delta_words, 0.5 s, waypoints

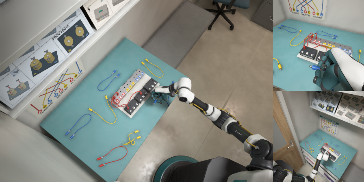R 177 1143 442, -25 86 -44, -80 8 60, 2, tips 17 34 107, 18 58 108, 7 44 66, -10 42 59, -21 41 53. Base. Camera 1272, 5 91 41, 100 -5 0

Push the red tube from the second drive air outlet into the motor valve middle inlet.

R left 52 down 94 near 72 tipaway 1 tipleft 4 close 1t500503499i501496498m500500500r500500500l500500501 B500500500
